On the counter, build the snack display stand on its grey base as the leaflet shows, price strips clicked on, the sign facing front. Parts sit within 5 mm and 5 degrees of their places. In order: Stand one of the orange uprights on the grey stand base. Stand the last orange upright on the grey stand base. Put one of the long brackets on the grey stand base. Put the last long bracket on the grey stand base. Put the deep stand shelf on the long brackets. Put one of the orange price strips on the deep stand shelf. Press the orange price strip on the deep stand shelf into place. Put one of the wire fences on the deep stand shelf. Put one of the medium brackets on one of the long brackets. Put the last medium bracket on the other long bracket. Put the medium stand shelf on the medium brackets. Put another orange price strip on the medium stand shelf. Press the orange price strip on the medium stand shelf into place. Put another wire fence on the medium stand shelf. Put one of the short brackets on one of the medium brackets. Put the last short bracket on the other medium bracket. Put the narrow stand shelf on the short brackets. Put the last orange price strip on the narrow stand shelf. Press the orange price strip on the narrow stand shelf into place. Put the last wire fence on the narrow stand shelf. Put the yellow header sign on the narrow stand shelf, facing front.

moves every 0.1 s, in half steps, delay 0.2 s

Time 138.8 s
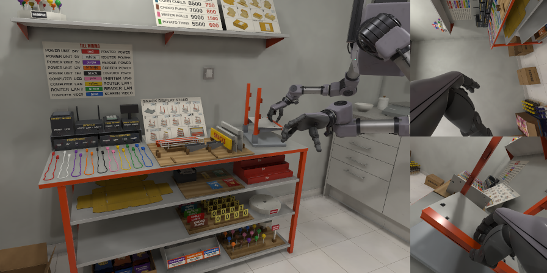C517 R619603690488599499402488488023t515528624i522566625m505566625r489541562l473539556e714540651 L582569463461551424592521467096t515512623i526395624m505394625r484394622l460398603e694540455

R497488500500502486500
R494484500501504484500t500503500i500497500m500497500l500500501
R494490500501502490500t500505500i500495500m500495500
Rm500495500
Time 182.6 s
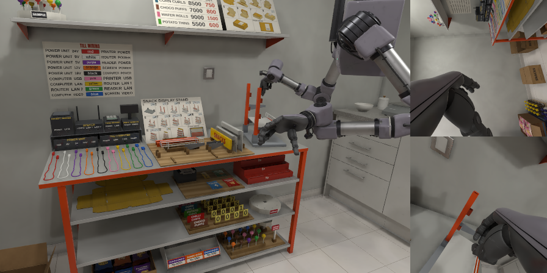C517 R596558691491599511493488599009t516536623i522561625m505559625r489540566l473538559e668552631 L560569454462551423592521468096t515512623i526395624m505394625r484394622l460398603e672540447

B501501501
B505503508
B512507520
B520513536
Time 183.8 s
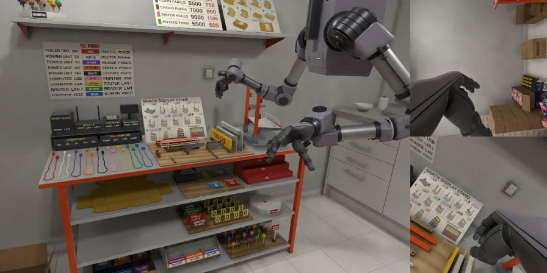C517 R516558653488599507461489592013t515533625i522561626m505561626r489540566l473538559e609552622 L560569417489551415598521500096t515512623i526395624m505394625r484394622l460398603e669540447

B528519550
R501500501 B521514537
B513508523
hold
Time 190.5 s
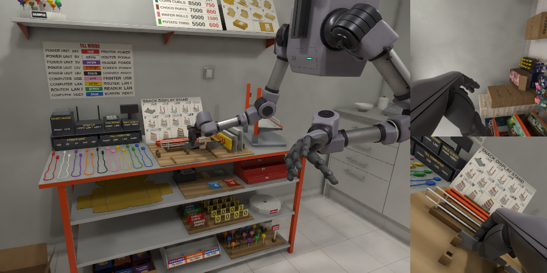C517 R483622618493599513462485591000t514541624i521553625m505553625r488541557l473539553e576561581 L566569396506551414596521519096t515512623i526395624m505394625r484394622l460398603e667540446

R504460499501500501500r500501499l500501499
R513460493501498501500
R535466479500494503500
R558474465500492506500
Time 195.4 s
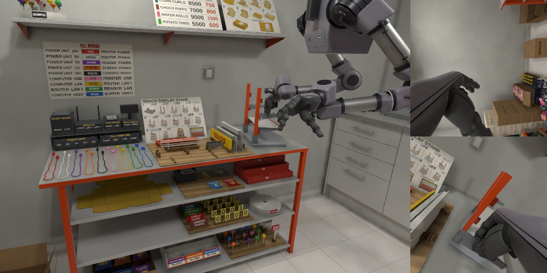C517 R596579635493600504490495599000t516541624i521553625m505552625r488543555l472540550e677525583 L570549438490551415598521501096t515512623i526395624m505394625r484394622l460398603e677520467

B480477479
B489487488
hold
hold
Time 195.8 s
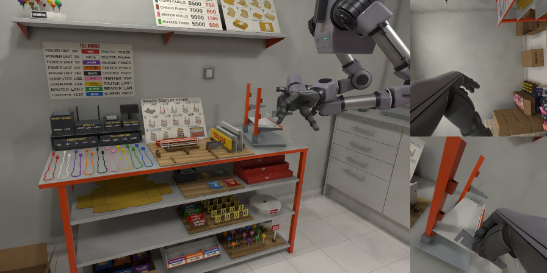C517 R616579649494600505498495600000t516541624i521553625m505552625r488543555l472540550e695525592 L574549455483551416598521493096t515512623i526395624m505394625r484394622l460398603e684520476

hold
hold
hold
hold
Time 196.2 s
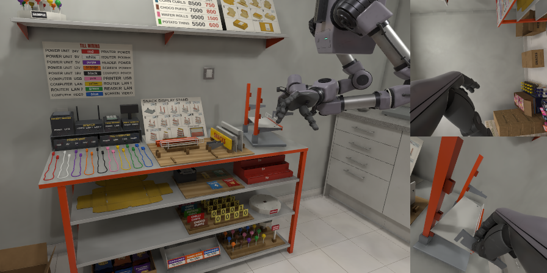C517 R616579649494600505499495600000t516541624i521553625m505552625r488543555l472540550e696525593 L574549455483551416597521493096t515512623i526395624m505394625r484394622l460398603e684520477

R487492507503498500500
R472486514504494499500
R455476520508492497500
R448472521511488497500
R446470523511488497500
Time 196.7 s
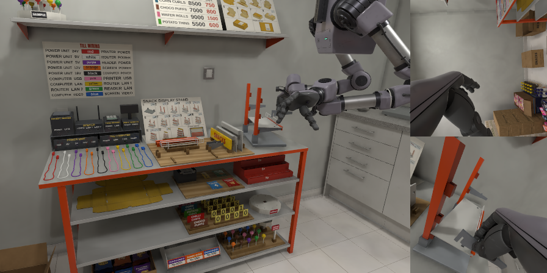C517 R613578650494600506497493600000t516541624i521553625m505552625r488543555l472540550e694527594 L574549455483551416597521493096t515512623i526395624m505394625r484394622l460398603e684520477

R450470521511488497500
R459476518511490497500
R470484513508494497500
R483492508
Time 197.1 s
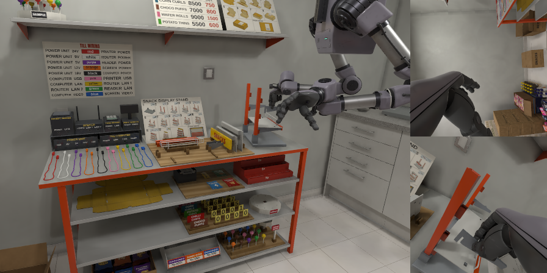C517 R603572655495599514489486598000t516541624i521553625m505552625r488543555l472540550e685533597 L574549456482551416597521493096t515512623i526395624m505394625r484394622l460398603e684520477

hold
hold
hold
hold
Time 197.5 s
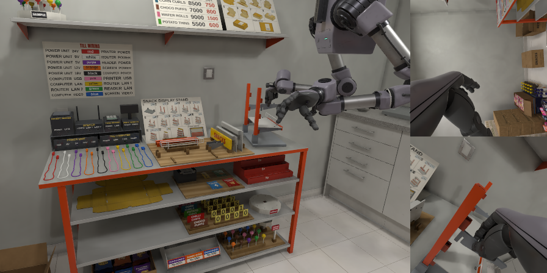C517 R598570657496598517486482597000t516541624i521553625m505552625r488543555l472540550e681535599 L574549456482551416597521493096t515512623i526395624m505394625r484394622l460398603e684520477

hold
hold
Rt507541474
hold
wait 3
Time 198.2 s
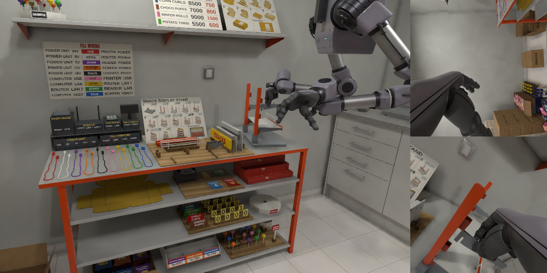C517 R599570657496598517486482597000t515541624i521553625m505552625r488543555l472540550e681535599 L574549455482551416597521493096t515512623i526395624m505394625r484394622l460398603e684520477

hold
R499500499
R497500497
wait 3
R492510500500496500500
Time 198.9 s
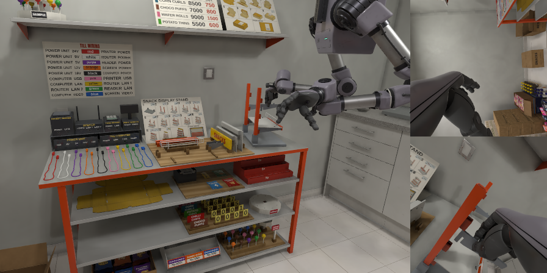C517 R598570657496598517486482597000t515541624i521553625m505552625r488543555l472540550e681535598 L574549455482551416597521493096t515512623i526395624m505394625r484394622l460398603e684520477

R484520499499492499500
R486522500
R493520499499496499500
R499520499
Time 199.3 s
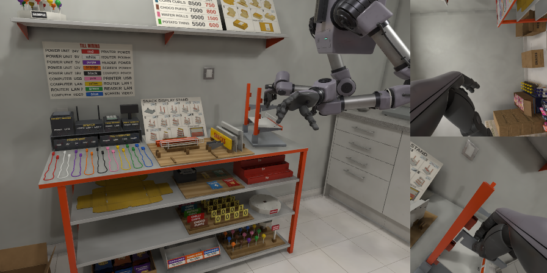C517 R596573656496599517482483597000t515541624i521553625m505552625r488543555l472540550e680536598 L574549455482551416597521493096t515512623i526395624m505394625r484394622l460398603e684520477

R500520500
R499522501
R499526501
R499526499
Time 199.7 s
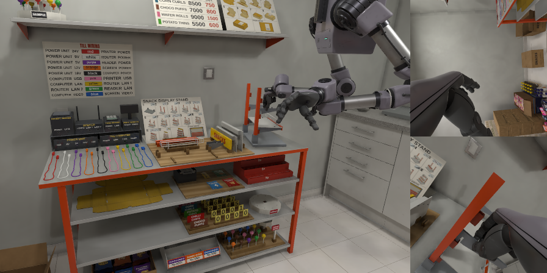C517 R596577656496599516481483597000t515541624i521553625m505552625r488543555l472540550e680536599 L574549456483551416597521493096t515512623i526395624m505394625r484394622l460398603e684520477

R499524499
R499514499
hold
R499502499499500501500
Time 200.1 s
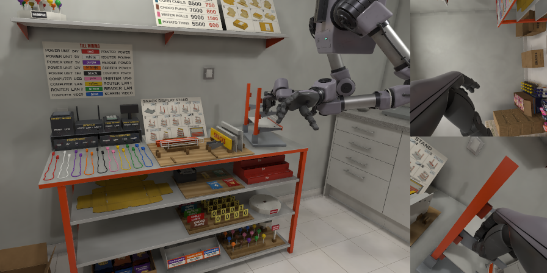C517 R596582656496599516481483597000t515541624i521553625m505552625r488543555l472540550e680536600 L574549455483551416597521493096t515512623i526395624m505394625r484394622l460398603e684520477

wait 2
Rt506532483i498480490m500485491
Rt502512496i499493498m500495498
Rt500499500i500501500m500501500
hold
Ri500500499
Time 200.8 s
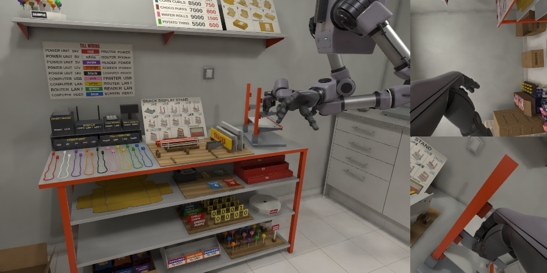C517 R596582656496599516482483597000t515540624i521554626m505553625r488543555l472540550e681536600 L574549456483551416597521493096t515512623i526395624m505394625r484394622l460398603e684520477

Rt500500499i500500499m500500499
Rt500498500i500502500m500503500
Rt500493500i501507500m500508500r500499503l500499503
Rt500492500i501508500m500508500r500499505l500499504
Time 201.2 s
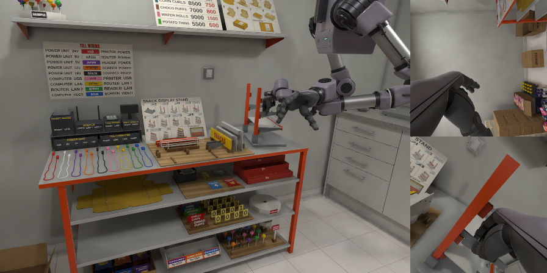C517 R596582656496599516481484597002t515538624i521556625m505554625r488543555l472540550e681536600 L574549455483551416597521493096t515512623i526395624m505394625r484394622l460398603e684520477

Rt500495500i500505500m500505500r500499505l500499505
Ri500501500r500499506l500499505
Rr500499505l500499504
Rr500499504l500499503
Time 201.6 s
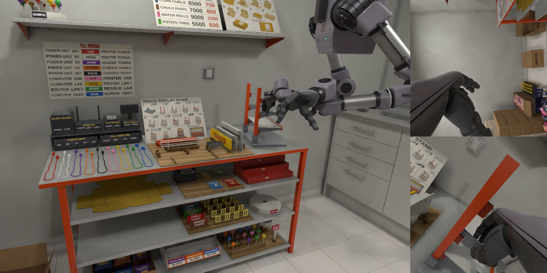C517 R596582656496599516481484597017t515531624i522563625m505562625r488541560l473539554e681536600 L574549455482551416597521493096t515512623i526395624m505394625r484394622l460398603e684520477

Rl500499502
Rr500500501
Rr500500501
hold
R501498501
R504482501
R508464503
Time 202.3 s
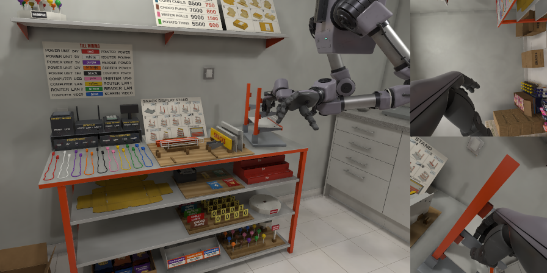C517 R596582656496599516481484597017t515531624i522563625m505563625r489540566l473537559e681536600 L574549455482551416597521493096t515512623i526395624m505394625r484394622l460398603e684520477

R514452509500498497500
R518448521500496494500
R514450545499488490500
R503458565499478487500
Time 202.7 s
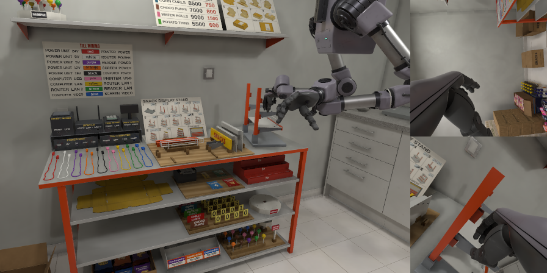C517 R597576657496599516481484597017t515531624i522563625m505563625r489540566l473537559e682535601 L574549455482551416597521493096t515512623i526395624m505394625r484394622l460398603e684520477

R483470571497470486500
R463480562493466487500
R446488551490464490500
R436492544489466494500t500497500i500503500m500503500
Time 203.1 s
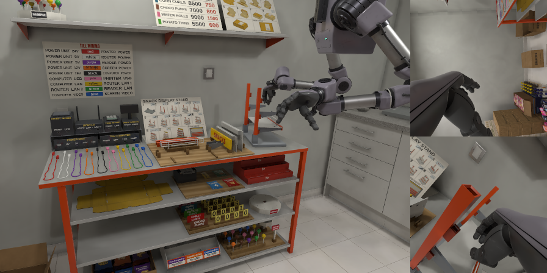C517 R598568669502599514466487593017t515531624i522563625m505563625r489540566l473537559e686532626 L574549456482552416597521493096t515512623i526395624m505394625r484394622l460398603e684520476

R431496535486466497500t500494500i501506500m500506500
R429498528483468497500
R428502524480468500500
R429506520479468501500
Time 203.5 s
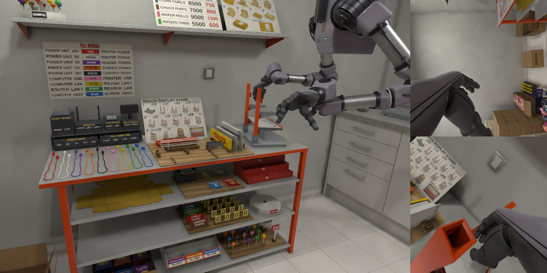C517 R585566678505600507443497582022t515528624i522565625m505565625r489540566l473537559e680525653 L574549455482552416597521493096t515512623i526395624m505394625r484394622l460398603e684520477

R434508515477470503500
R436510513476472504500
R436512510476472507500
R441514508476472510500
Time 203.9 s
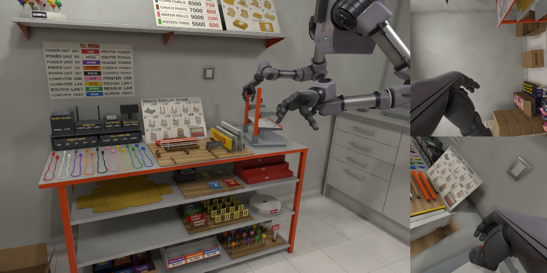C517 R571567681505600493426509567029t515525624i522569625m505568625r489540566l473537559e669519667 L574549456482551416597521493096t515512623i526395624m505394625r484394622l460398603e684520477

R446520503477472511500
R449524500477472511500
R452530491479472513500
R456532487482472516500
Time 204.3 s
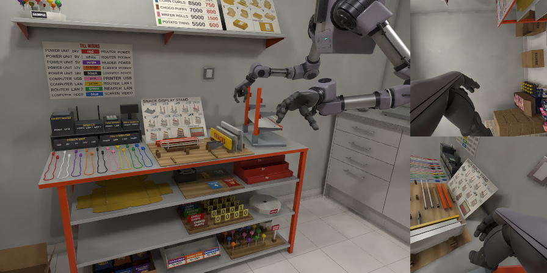C517 R558570682504597477414515548029t515525624i522569625m505568625r489540566l473537559e660518671 L574549456482551416597521493096t515512623i526395624m505394625r484394622l460398603e684520477

R462536479484470516500
R465538473487470516500
R469542466487468516500
R476544459490468516500
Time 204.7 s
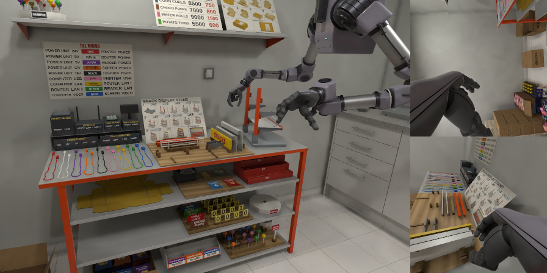C517 R549576679501593464404512526029t515525624i522569625m505568625r489540566l473537559e651522668 L574549456482551416597521493096t515512623i526395624m505394625r484394622l460398603e684520477

R480544452490468516500
R485540448491468517500
R486538446493468516500
R489536446494470517500
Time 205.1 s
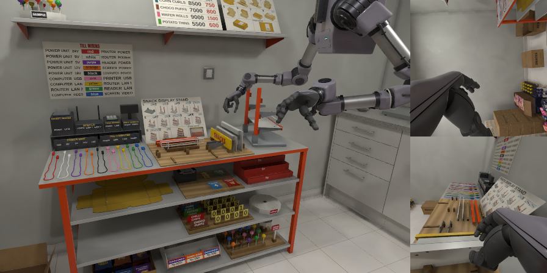C517 R543585670500590456400502503029t515525624i522569625m505568625r489540566l473537559e642527663 L574549455483551416597521493096t515512623i526395624m505394625r484394622l460398603e684520477

R493530448494474514500
R497524455496476513500
R499518465497480511500
R500514475497486508500
